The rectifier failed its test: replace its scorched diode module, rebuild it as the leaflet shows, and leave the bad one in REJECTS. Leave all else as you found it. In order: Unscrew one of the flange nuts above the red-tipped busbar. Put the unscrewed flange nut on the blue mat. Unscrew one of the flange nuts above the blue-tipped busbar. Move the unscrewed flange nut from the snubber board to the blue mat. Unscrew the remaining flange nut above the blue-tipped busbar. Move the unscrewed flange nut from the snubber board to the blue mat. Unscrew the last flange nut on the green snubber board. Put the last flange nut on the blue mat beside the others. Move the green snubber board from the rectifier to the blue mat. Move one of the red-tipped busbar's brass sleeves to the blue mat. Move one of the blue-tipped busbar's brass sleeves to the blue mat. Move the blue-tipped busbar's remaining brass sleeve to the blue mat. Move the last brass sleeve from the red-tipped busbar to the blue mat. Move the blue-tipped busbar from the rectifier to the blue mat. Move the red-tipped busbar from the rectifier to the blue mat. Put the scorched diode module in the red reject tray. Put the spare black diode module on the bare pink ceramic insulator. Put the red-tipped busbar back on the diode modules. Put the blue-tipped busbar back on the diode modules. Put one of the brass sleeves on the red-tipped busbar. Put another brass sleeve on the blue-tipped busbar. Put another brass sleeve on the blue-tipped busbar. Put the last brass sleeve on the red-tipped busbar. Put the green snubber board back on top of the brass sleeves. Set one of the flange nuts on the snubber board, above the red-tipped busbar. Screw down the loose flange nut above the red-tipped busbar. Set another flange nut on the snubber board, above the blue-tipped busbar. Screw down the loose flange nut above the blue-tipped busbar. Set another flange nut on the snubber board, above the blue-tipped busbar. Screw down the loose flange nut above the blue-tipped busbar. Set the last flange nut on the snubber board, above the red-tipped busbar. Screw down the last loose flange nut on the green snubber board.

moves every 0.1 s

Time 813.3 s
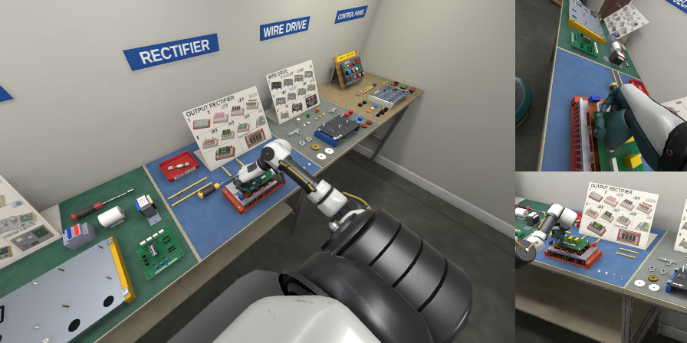C547 R492653366493600499401493492001t517535606i518557608m506544571r490540563l479539557e566613310 E460548

R502499499500551501500t500506498m500500497l500501498
R501499498501549501500t501506497i502492496m500500497r500501498l500501498
R501499498501546500500
R500499498501546500500t502507496i502490495m500500498r500501498l500500498
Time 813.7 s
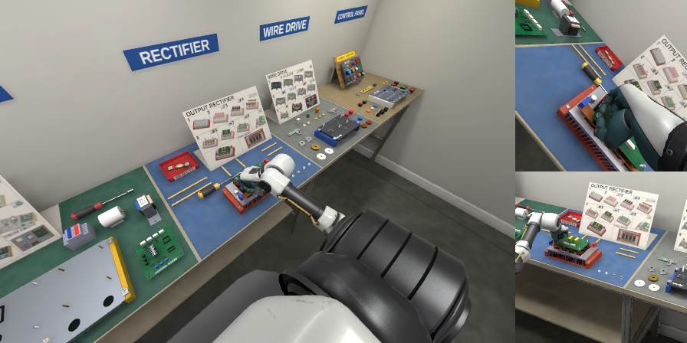C547 R492653366493600505418492556000t517535606i520557608m506544567r490541560l479540554e571619296 E460548

R500499498501546500500
R500499498500546500500t502509495i501489494m500501498r500501498l500501499
R500499497500547499500
R500499497500548499500t502511494i501489493m500501498r500501498l500501499
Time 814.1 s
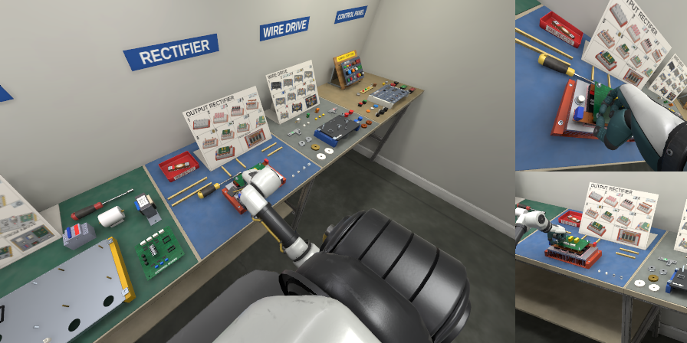C547 R493653366497600508471491595000t517535606i519556608m506545565r490542558l478541553e549632279 E460548

R500499497500544499500
R499498497500526499500t502512494i502488492l500500499
R499498498500510499500
hold
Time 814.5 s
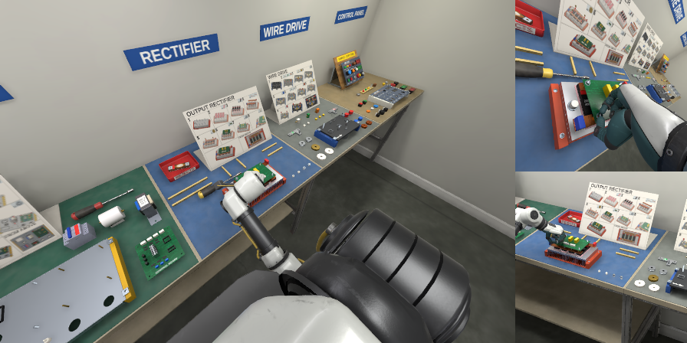C547 R494653366500600509502491600000t517535606i518556608m506545564r490542557l478541552e533634273 E460548

Ri503488493m500500499r500501499l500500499
Rt502510495i502490494
Rt501506497i501494496m500500502r500499502l501500501
Rt501500499i500502498m500499504r500497506l501499503
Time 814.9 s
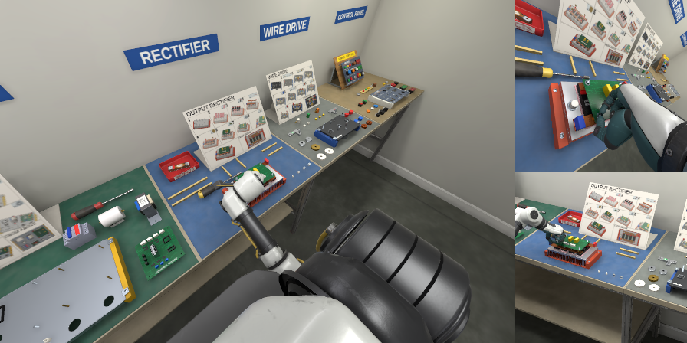C547 R493653366500600509502491600000t517535606i518557608m506545565r490542558l478541552e532634273 E460548

Rt501496500i500506499m500499506r500498508l501498505
Ri499506500m500499508
Rt500495501r500500504
R499498499500494500500t500498500m500499503l500500502
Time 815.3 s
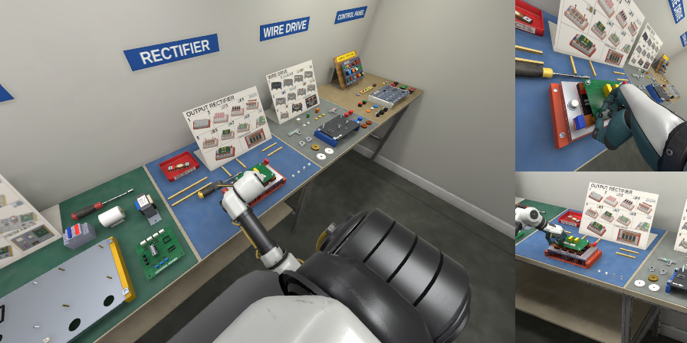C547 R493653366500600509502491600007t517531607i518563608m506543573r490540565l479539556e532634273 E460548

R499498500500476500500t500499500m500500502
R500497501500460500500t500501500l500500502
R500497501500453500500i500499500l500500502
R499497500500453500500
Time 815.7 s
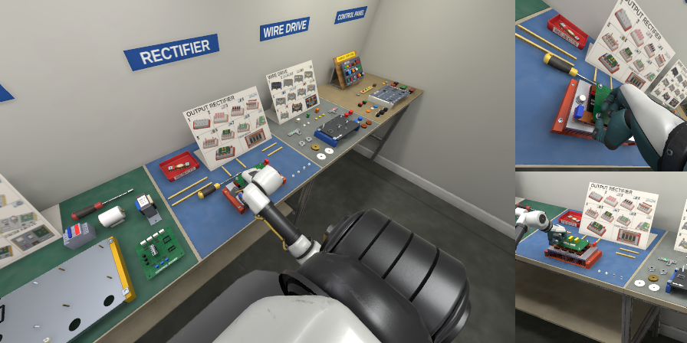C547 R493653366496600508449491586007t517531607i518563608m506543574r490540566l478539559e551631280 E460548

R498498499500454500500
R497498499499454501500
R497498499499454501500
R497498500499453501500
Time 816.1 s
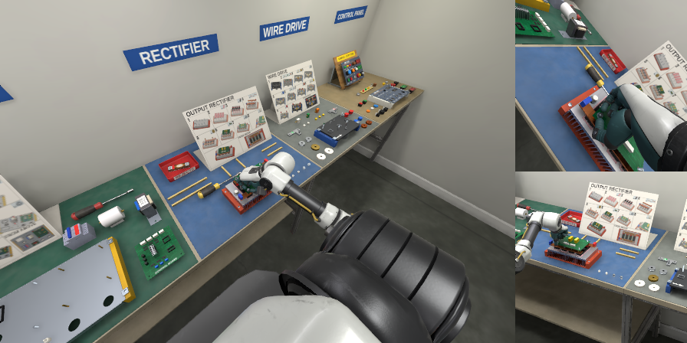C547 R492653366493600504407492536006t517531607i518562608m506543574r490540566l478539559e572618297 E460548

R497498500499453501500
R498498500499451501500
R498499499500448501500
R497500499500449501500
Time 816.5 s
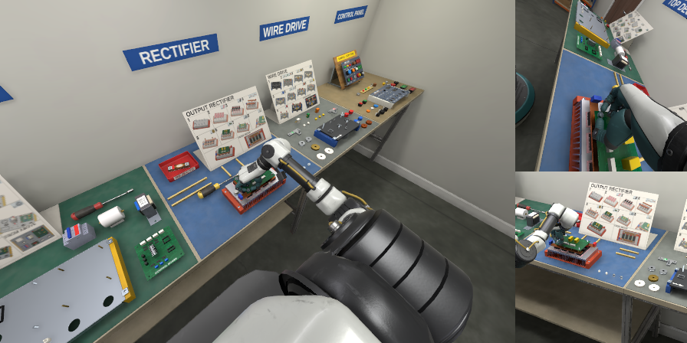C547 R492653365492600498406492467006t517531607i518562608m506543574r490540566l478539559e565613311 E460548

R497499498499467501500
hold
hold
hold
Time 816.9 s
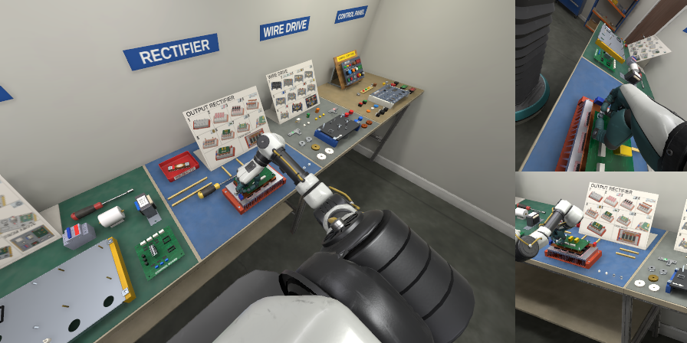C547 R491653365492600496414491449006t517531607i518562608m506543574r490540566l478539559e556614315 E460548

R500498499
hold
R499499499500499499500t500504500i501495500
hold
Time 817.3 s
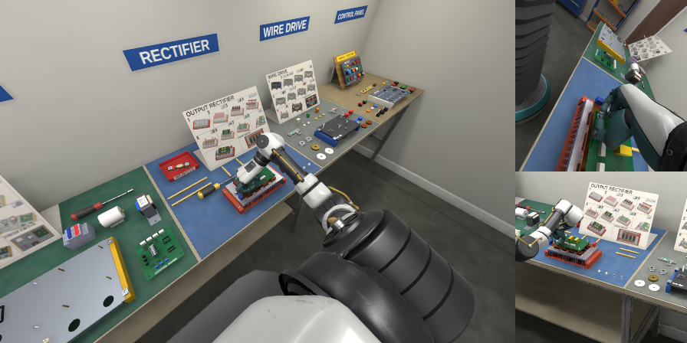C547 R491653365493600495415492449003t517533607i518560608m506543574r490540566l478539559e555614316 E460548

R499498499500500500500t500504500i501495500
Rt500498500i500495500
Rt500498499i500499499
Rt501503497i501496497m500500499r500500499l501500499
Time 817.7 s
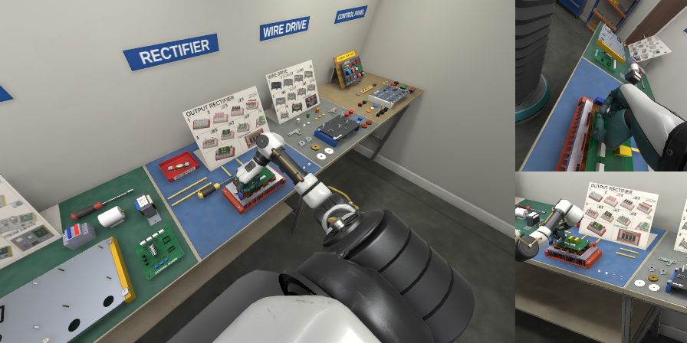C547 R491653365492600495415491449003t517532607i519557608m506543574r490540566l478539559e555614316 E460548

R500499499t501509495i502492494m500500497r500500497l501500497
Ri501493496
R500499499500512500500t501506497i501494497m500500497r500500497l501500497
R501500500501534499500m500500497r500500497l500500498
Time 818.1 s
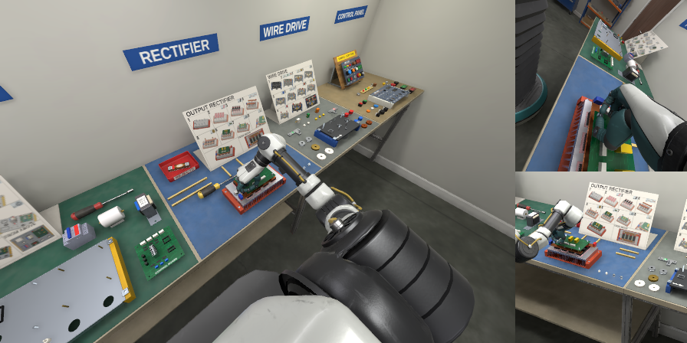C547 R491653365492600496409492460001t518534606i519556607m506543571r491540562l479539556e557614315 E460548

R501500500501549499500t500507496i501493496m500500497l500500498
R501500499500552500500t500508495i501491495m500500497r500500497l500500498
R501500499500550501500t500509495i501490495m500500497l500501498
R500499499501548501500t501511495i503489494m500500497r500500497l500501498
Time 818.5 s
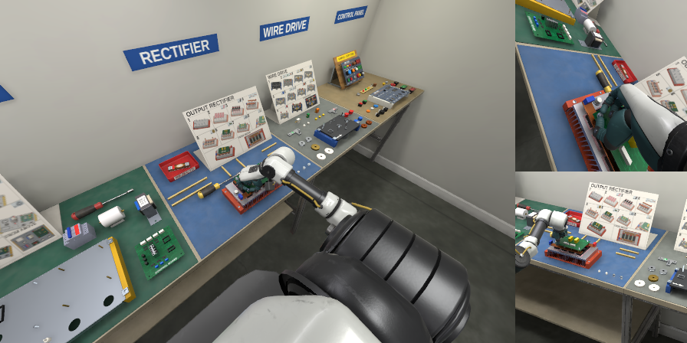C547 R492653366492600502405492530001t518534606i519557608m506543567r491540559l479540553e572614304 E460548

R500499499501547500500t501511494m500500497r499501498l500501498
R500500499501546500500r499501498
R500499499501546500500t502512493i495490494m500501498l500501499
R500499499501546500500
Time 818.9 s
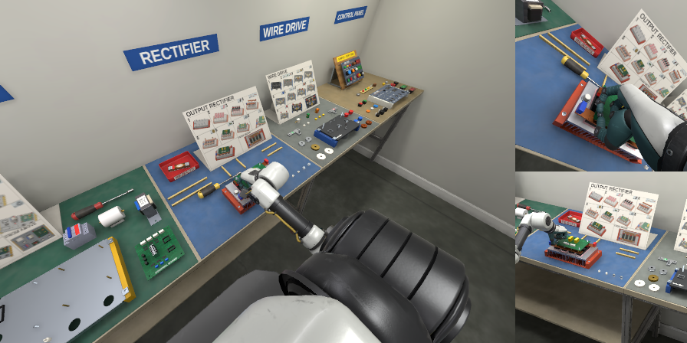C547 R492653366495600507444491582000t517535606i524555608m506544564r490541557l478541552e561627286 E460548

R500499500501547499500t504512494m500501499r500501499l500501499
R501500500500548499500
R501500499500540499500
R501500499500522499500i501487492r500502499
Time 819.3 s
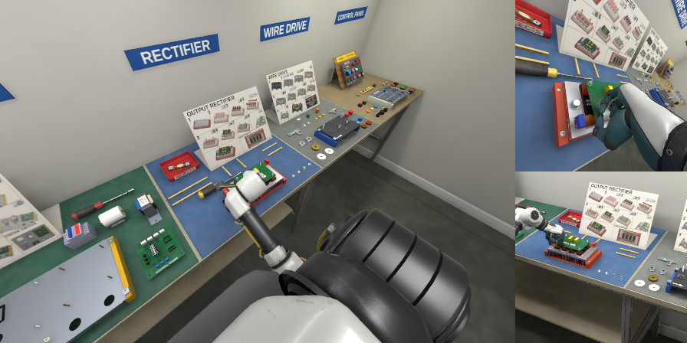C547 R493653366500600509500491600001t519534607i520556609m506545563r490542556l478542551e535634274 E460548

hold
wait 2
Rt499508496i501493496
Rt500501500i500499500
Rt500498500i500502500
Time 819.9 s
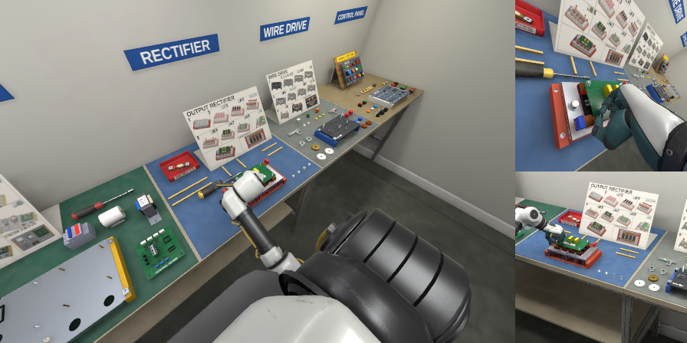C547 R493653366500600509502491600001t520534607i519556608m506545563r490543556l478542551e532634273 E460548

Rt500495501i499504500
Rt500495500i499505500
Rt500499500
Rt499501500i500503500m500499504r500499502l500499501
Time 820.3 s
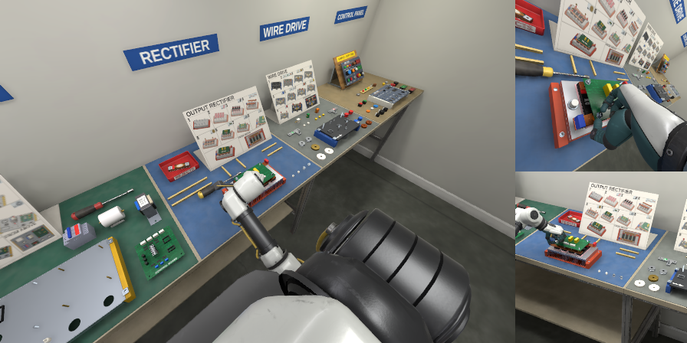C547 R493653366501600508502492600008t520529607i518561608m506545563r490543556l478542551e532634273 E460548

Rt498502500m500498507r500498506l501498505
R499498500500491500500m500499507r500498504l500498504
R499497501500473500500m500500506r500499506l501498506
R499496501500458500500t499500499m500501504r500499505
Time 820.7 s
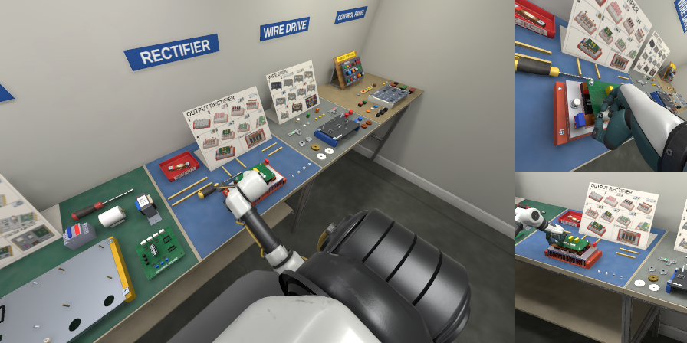C547 R493653366499600508485492598007t518531607i518562608m506543571r490541561l478539556e539634275 E460548

R499496500500453500500r500499505l501500504
R499497500500453501500m500500502r500500502l500500502
R498498499499455501500r500500501
R497498499499454501500
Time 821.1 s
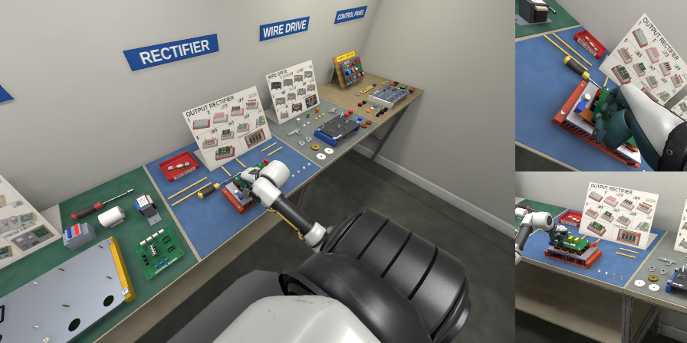C547 R492653366495600506427492568007t518531606i518562608m507543574r490540566l479539559e564624289 E460548

R497498499499454501500
R497498500500454501500
R497499500500452501500
R498499500499450500500
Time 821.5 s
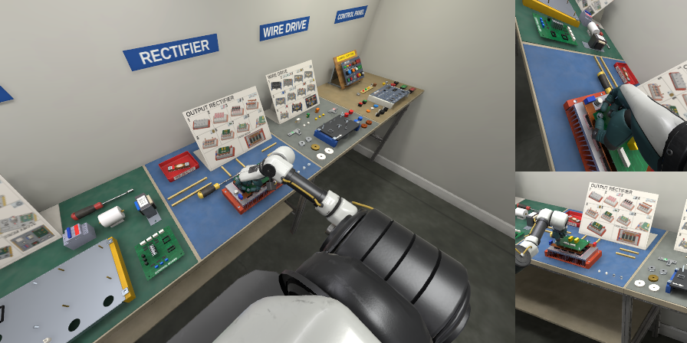C547 R492653366493600502401492508007t518531606i518562608m507543574r490540566l479539560e571613306 E460548

R498499499499448500500
R497499498499452501500
R497499498499471501500
R498498498499489500500
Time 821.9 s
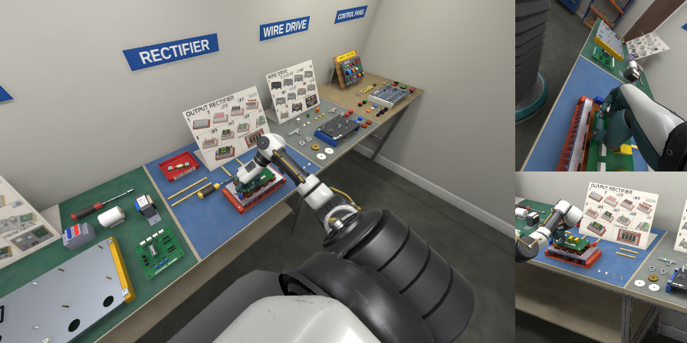C547 R491653365492600496414492450007t518531606i518562608m507543574r490540566l479539560e556614315 E460548

hold
hold
hold
Rt500502500i500497499
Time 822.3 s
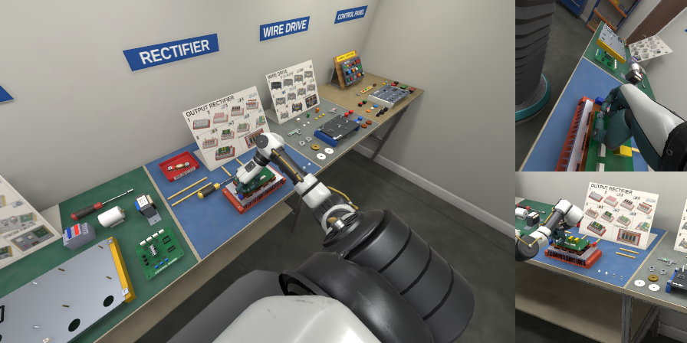C547 R491653365493600496415492448007t518531606i518562608m507543574r490540566l479539560e555614316 E460548

Rt500505500i500494499
hold
Rt500501500i501495500
Rt500498500i501495501
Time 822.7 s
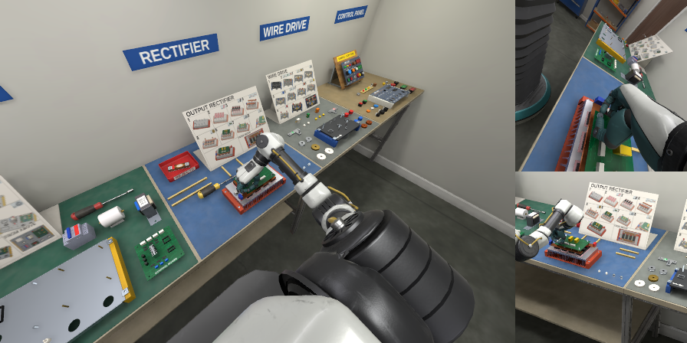C547 R491653365493600496415492449002t518534607i518557608m507543574r490540566l479539560e555614316 E460548

Rt500501498i500498498
R500499499500501500500t500504498i500498498m500500498r500500498l500501498
R501500500500517500500t500506498i500497498m500500497r500500497
R501500500500538500500t501506498i501496499m500500497l501500498
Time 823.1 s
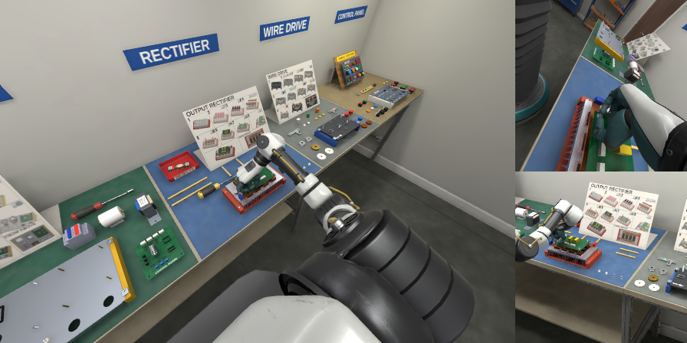C547 R491653365493600496410492457001t517534606i519556607m507543573r490540564l478540558e558614314 E460548

R502500499501550500500i501495498m500500497r500501498l501500498
R502500499501551500500t501506497m500500497r500501498l500500498
R501500498500549500500t501507497i501494498m500500497r500501498
R500500498500547501500i501493497r500501498l500501498
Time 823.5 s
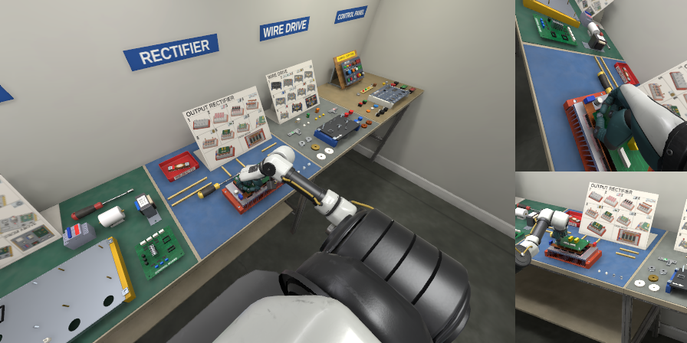C547 R492653366492600502403492525000t517534606i519556608m507543569r490541562l478540556e572615303 E460548

R500500498501547501500t501508496m500501498r500501498
R500500498501547500500i501492496m500501498l500501498
R500500498501546499500t502509495r499500498
R500500499500546499500t502510495i502491495m500500498
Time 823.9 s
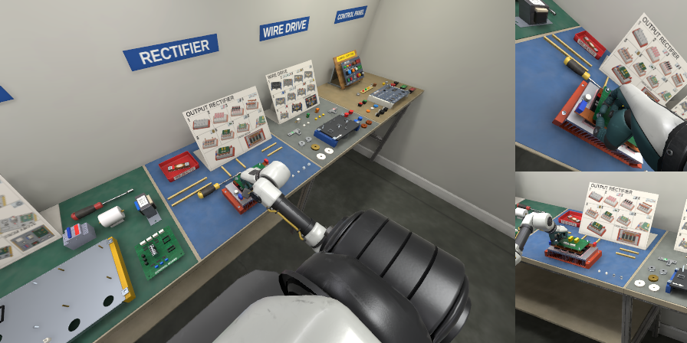C547 R492653366494600507439491579001t517534607i519556608m507544566r490542559l478541554e559628285 E460548

R500500499500548499500
R500500498500549499500t501511494i502490494r500501499l501500499
R499500498501537499500
R499499499501518499500t501513493i502489493m500501499r500501498l500501498
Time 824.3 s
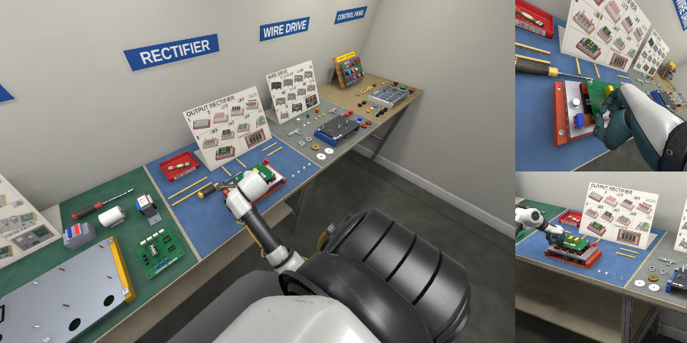C547 R494653366499600509498491600001t518534607i519556608m507544565r490542558l479541553e535634274 E460548

R499499499500505499500
hold
Rt501512493m500500499
Rt501506497i501495497
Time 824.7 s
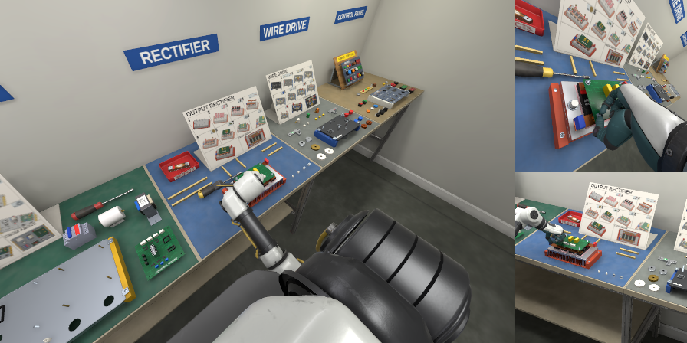C547 R493653366500600509502491600001t518534607i519556608m507545564r490543557l478542551e532634273 E460548

Rt500499500i500501500m500500501
Rt500497500i500502500m500500501
Rt500495501i499504500
Rt500496500i499504500
Rt500499500i499504500r500500501l500500501
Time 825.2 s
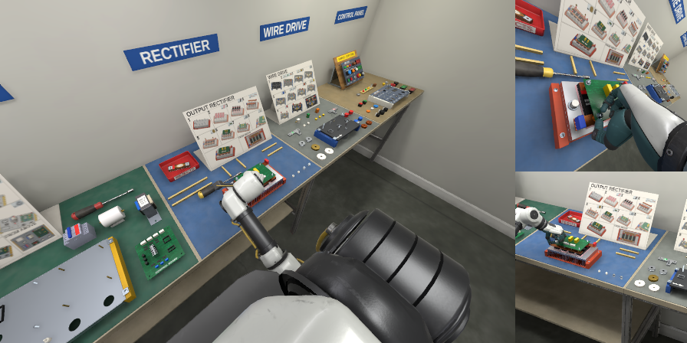C547 R493653366500600509502491600008t518530607i518560608m507545564r490543557l478542551e532634273 E460548

Rt500501499m500499505r500500503l500500503
Rm500500506r500500504l501498505
R499498500500488500500t500501500i500501500m500500506r500498506l501497504
R499497501500469500500m499499505r500498505l501498503
